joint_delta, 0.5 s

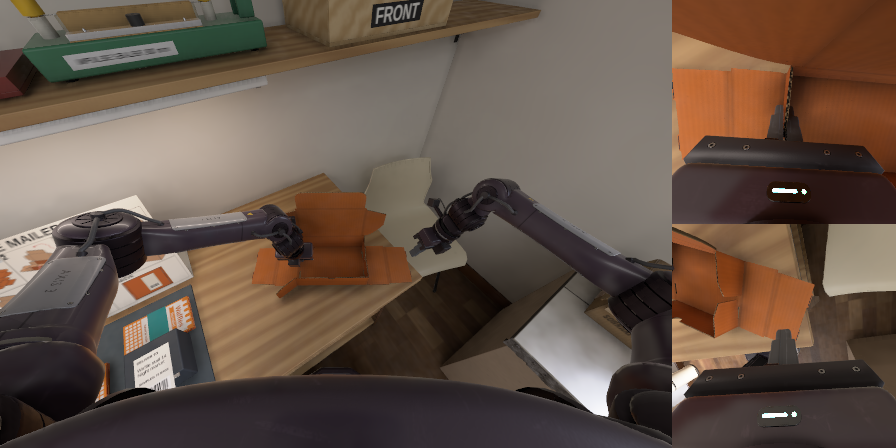R joints 50 55 -60 87 -74 -3 92, 496 -250 99, 5 35 -93, 35 -88 -31, 0. L joints 71 31 -104 86 -53 -28 139, 521 126 17, 29 0 -96, 1 -100 0, 2. Torso joints 804. Base. Head 0 52. Camera 127 -2 708, 62 0 -78, 0 -100 0

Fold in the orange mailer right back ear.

R549528433426501614480500 L493493497481503510495498 T498 B500500500
